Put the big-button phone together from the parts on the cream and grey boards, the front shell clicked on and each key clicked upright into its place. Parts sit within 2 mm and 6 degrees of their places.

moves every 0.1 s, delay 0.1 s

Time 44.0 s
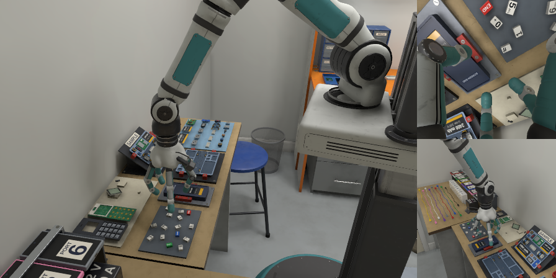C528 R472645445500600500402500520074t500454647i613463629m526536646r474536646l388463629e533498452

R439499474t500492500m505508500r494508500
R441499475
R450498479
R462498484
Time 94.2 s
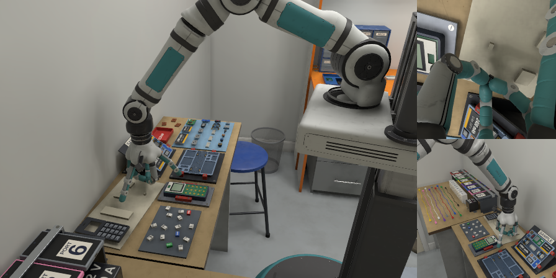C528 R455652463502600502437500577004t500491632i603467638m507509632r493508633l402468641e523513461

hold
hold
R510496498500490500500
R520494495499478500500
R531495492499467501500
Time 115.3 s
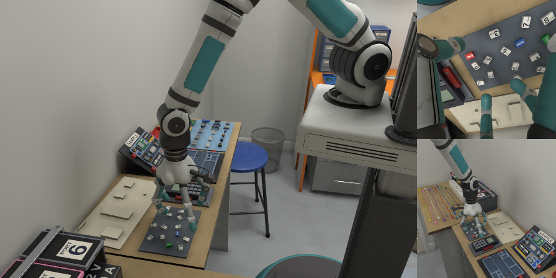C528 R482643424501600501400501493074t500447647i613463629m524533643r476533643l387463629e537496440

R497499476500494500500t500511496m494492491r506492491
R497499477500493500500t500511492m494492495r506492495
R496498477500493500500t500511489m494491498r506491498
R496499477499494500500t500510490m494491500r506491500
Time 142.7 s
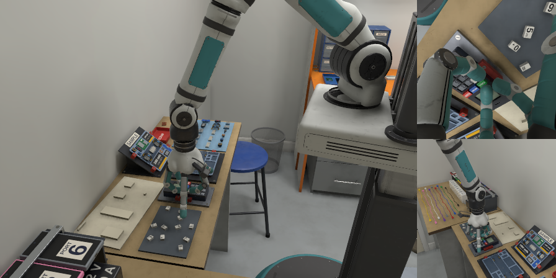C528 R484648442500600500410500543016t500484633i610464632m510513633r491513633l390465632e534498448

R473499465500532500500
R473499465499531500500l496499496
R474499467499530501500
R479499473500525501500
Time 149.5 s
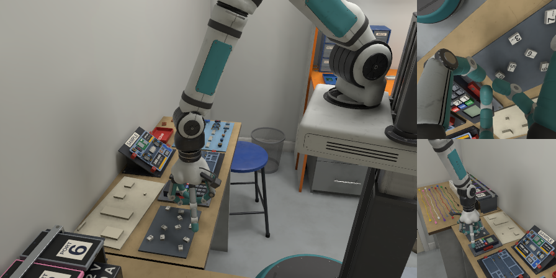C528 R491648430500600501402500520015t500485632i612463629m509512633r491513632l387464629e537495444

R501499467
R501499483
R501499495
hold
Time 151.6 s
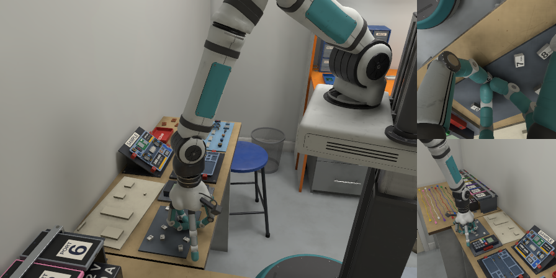C528 R490657418499600500402499518009t500488632i610464632m508510633r492510633l391465632e534503434

R501492501t500502499i494502505l504501504
R501486500i495502504l504501503
R501483500i496502503l505502504
R501487500i497501502l502501502
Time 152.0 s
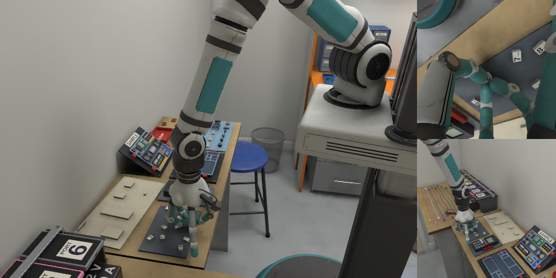C528 R491652418499600500402499518009t500488633i603466637m508510633r492510633l396466637e536499435

Rl502501501
hold
Rl500500499
R501498503t500502498l501500500
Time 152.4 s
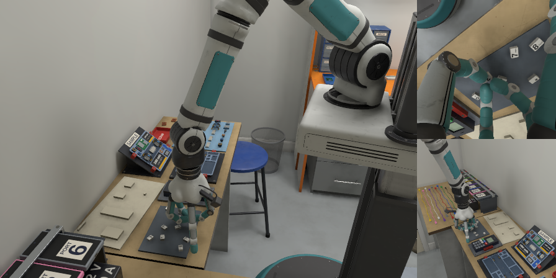C528 R490651418499600500402499518009t500488633i602467638m508510633r492510633l398467638e537499435

R501492512
R501486525
R500489544500501500500
R500495559
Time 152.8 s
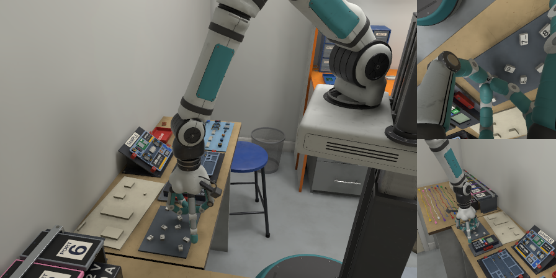C528 R490647428499600500402499519009t500488633i602467638m508510633r492510633l399467638e538495442

R500499566500501499500
R500500564500501500500
R500504551500501500500
R500508534i499501501l500500501
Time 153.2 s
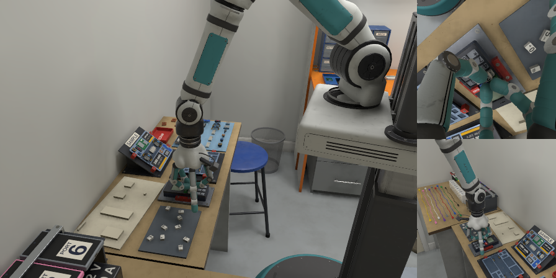C528 R490647452500600499402500520009t500488633i602467638m508510633r492510633l399467638e537494454

R501508516m499498499
R501506505
R501503501
R501502500t500502499m499499499r501499499
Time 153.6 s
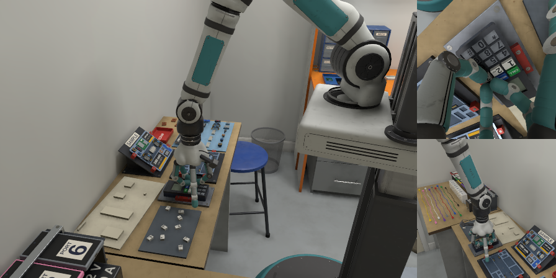C528 R490651458500600500402500520009t500488633i601468638m508510633r492510632l399467639e535496459

Rt500501500
Rt500500499m500501501r500501501
Rt500499500m501501501
Rm501502501r499502501
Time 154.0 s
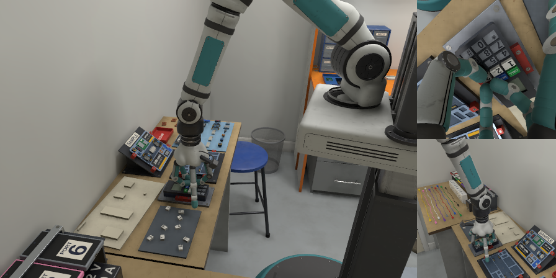C528 R490651458500600500402500520009t500487633i601468638m508510632r492510632l399467639e534496459

Rt500498500
Rt500498500m502503501r498503501
Rm502504501r498504501
R502500500m503504502r497504502
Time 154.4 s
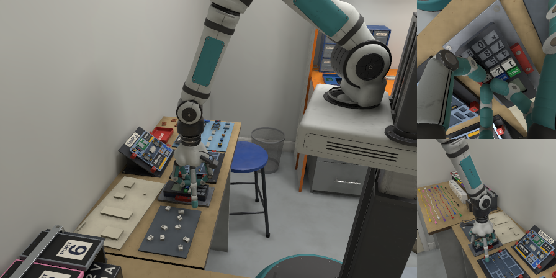C528 R490651458500600500402500520012t500485633i601468638m508511632r492511632l399467639e534496459

R505496500
R508492499m502503502r498503502
R506492499i503499498m500501501r500500501l497499498
Ri507497495m499499500r501499500l493498494
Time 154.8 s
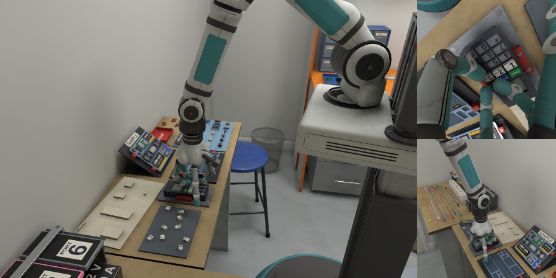C528 R492649458500600500402500520017t500485633i602467638m510514634r490514634l398467638e536494459

Ri509497493m499499499r501499499l492497493
Ri507497494m499499499r501499499l492498493
R501499499t500498500i504499496m500500499r500500499l494498495
R497497491500495500500t500497500i504499496m501501500r499501500
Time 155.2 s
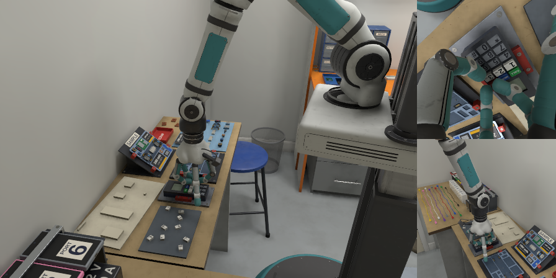C528 R492649458500600500402500520015t500485633i609464632m509513633r491513633l390464631e536494459

R491496480500488500500t500498500m501501500
R483497467500480500500i502499498
R479498459500474500500
R477499455500471501500
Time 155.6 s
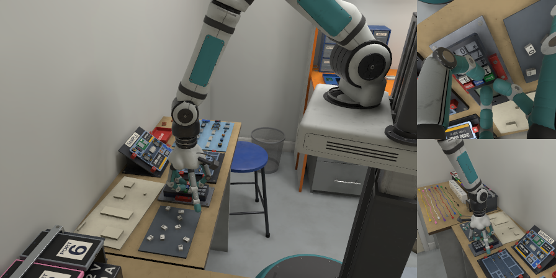C528 R485648445501600500400501493019t500483633i609465633m510514633r490514633l387463629e535496451

R476499454500471501500i504499496
R476499454499472500500
R477499454499472500500
R477499454500471500500i502499498
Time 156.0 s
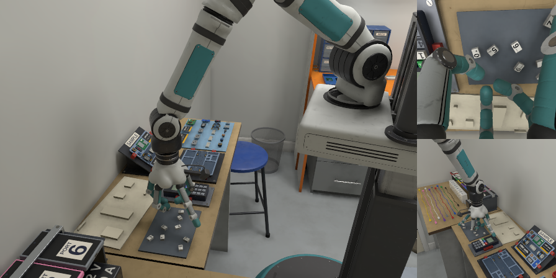C528 R475648427500600500410500457019t500483633i609465632m510514633r490514633l387463629e533501443

R478498455500472500500
R481499462499477500500
R486499472499483501500i504499496
R493499486499491501500
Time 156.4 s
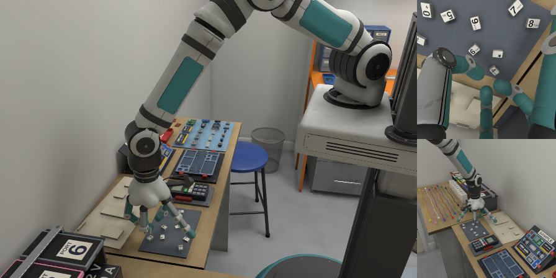C528 R465648408500600500434501425019t500483633i609464632m510514633r490514633l387463629e530510433

R498498496
R501499501500500500500
hold
hold
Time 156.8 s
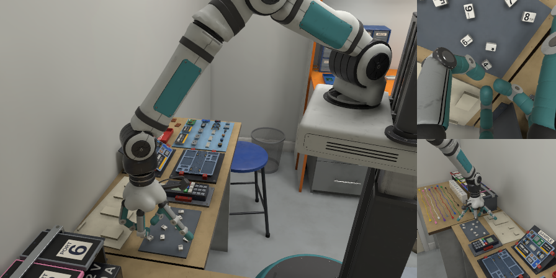C528 R464648407500600500436500423019t500483633i610465632m510514633r490514633l387463629e529510432

R501509500
R501518500
R501519500499499500500
R501513500
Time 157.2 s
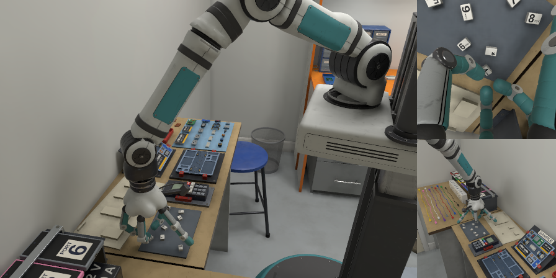C528 R464654407501600500436500423019t500483633i610465632m510514633r490514633l387463629e527514431

R502508501500500501500
R502505501
hold
hold
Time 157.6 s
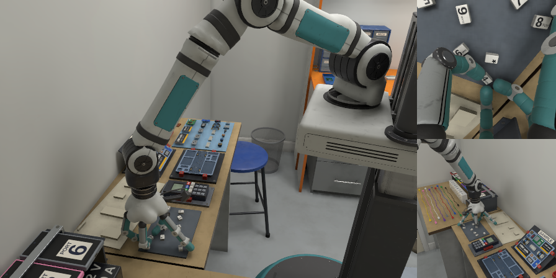C528 R465657407500600500436500423019t500483633i610465632m510514633r490514633l387463629e526516431

Rt500502500i503499497m499498500r501498500
Rt500505500m497496500r503496500
Rt500505500m497496500
Rt500505500m497496500r504496500
Rt500501499m499499499r501499499
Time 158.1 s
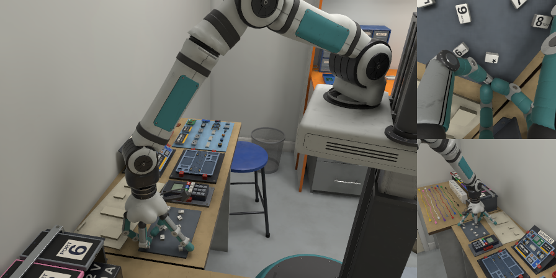C528 R464657407500600500436500423012t500486633i610465632m508511633r492511634l387463629e526516431

Rt500503497i501499499m498498497r502498497l502501502
Ri499500501l504501504
R501496500i498501502l505502505
R501492500i497501502
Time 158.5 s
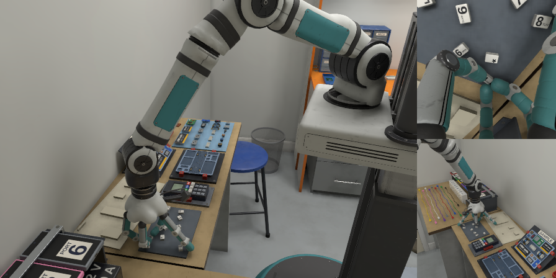C528 R464657407500600500436500423012t500486633i609464633m508512633r492511633l389464631e526516431

R501486500i497501502l504501503
R501483501
R501487501i495501503l502500502
Ri494502504l504501503
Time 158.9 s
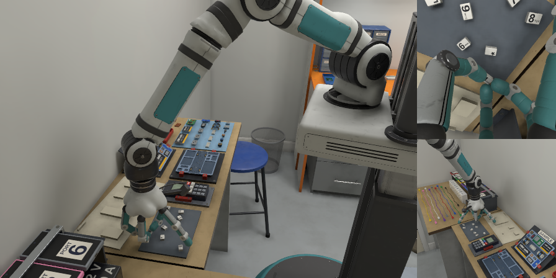C528 R464651407499600500436500423012t500486633i606466635m508512633r492511633l394466635e528513432

hold
hold
R504491504500507500500
R508485510500516500500
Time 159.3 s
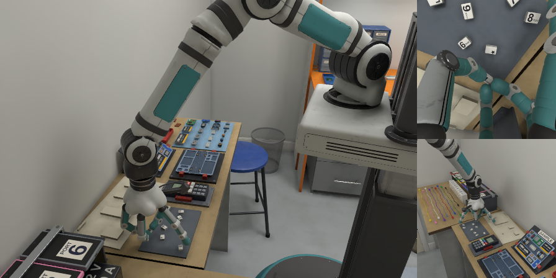C528 R464651407500600500436500424012t500486633i600467639m508512633r492511633l398467638e528512432

R512488517500529500500
R515495523500540500500
R516499525500545500500
R517499525500545500500
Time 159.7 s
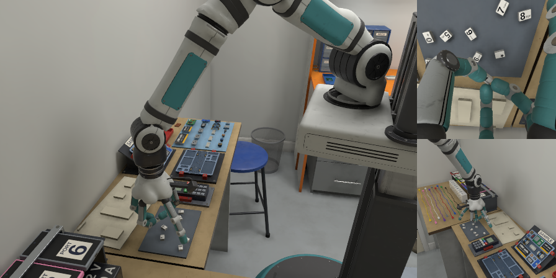C528 R470647416500600500405500470012t500486633i600468639m508512633r492511633l398467638e532505437

R517499526500546500500
R517498526500546500500
R517499526500546500500m499497499r501498499l501501501
R517499526500546500500
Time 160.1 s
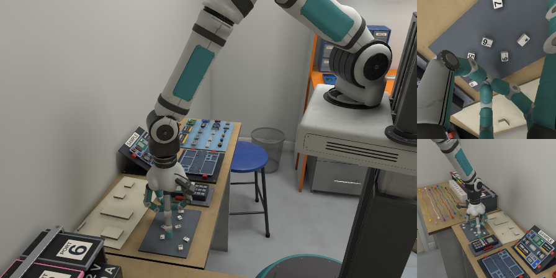C528 R477647426500600500404500529012t500486633i600468639m508512633r492511633l398467638e533501441

R518499526500546500500
R517499525500546500500
R517499525500546500500m499497498l499499499
R517499525500545500500
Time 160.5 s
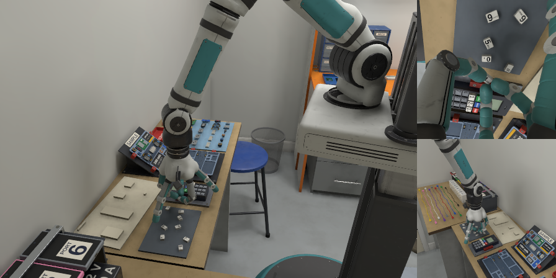C528 R485647438500600500452500588012t500486633i600468639m508512633r492511633l398467639e536496447

R517499526500545499500
R516500525501543500500l501500500
R513504519501534500500
R510508512500523500500r502499499l502501501
